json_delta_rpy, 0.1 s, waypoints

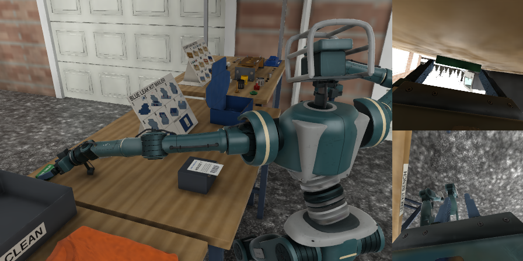R 311 -258 161, 0 0 -100, 1 -100 0, 33. L 390 909 23, 36 81 -47, -91 41 0, 108. Base. Camera -773 648 666, 87 -25 -42, -28 -96 -1

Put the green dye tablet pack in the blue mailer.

{"right": {"position": {"x": -0.2, "y": -0.2, "z": -0.2}, "rotation": {"roll": 0.1, "pitch": -0.7, "yaw": 0.0}}, "left": {"position": {"x": 1.8, "y": 2.2, "z": -5.2}, "rotation": {"roll": 0.0, "pitch": 0.0, "yaw": 0.1}}, "base": {"forward": 0.1, "left": 0.0, "turn_left": 0.0}}
